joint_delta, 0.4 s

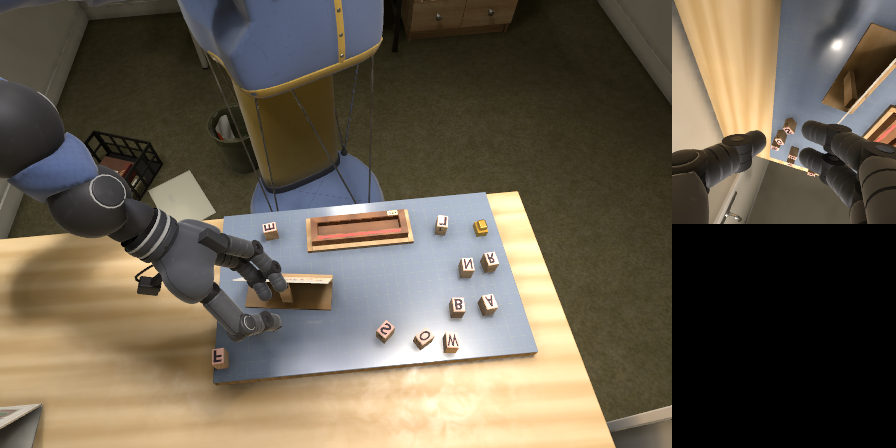R joints 141 71 -137 124 -47 12 -19, 690 -339 1003, 36 45 -82, -92 32 -23, 34, tips 0 -30 176, 15 27 178, -15 27 178. Torso joints 591. Camera 944 -336 1572, -48 21 -85, 46 89 -4

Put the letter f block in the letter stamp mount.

R473545475390442653557502t500499500i500501500m500501500
